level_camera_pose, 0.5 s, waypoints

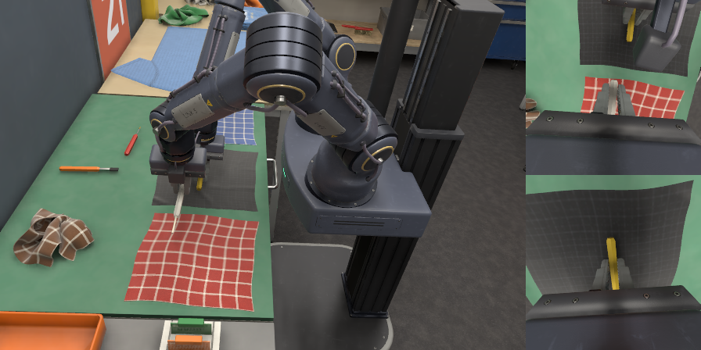R -114 685 861, -4 100 0, -100 -4 -1, 13. L -138 610 720, -2 97 26, 100 2 1, 13. Base. Camera 1443, 5 61 79, 100 -7 0
R472671465496600500400496499013 L465652430498597526600502501013 B500500500

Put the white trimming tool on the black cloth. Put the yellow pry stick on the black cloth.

R472671465496600499400496499035 L465652430498597526600502501000
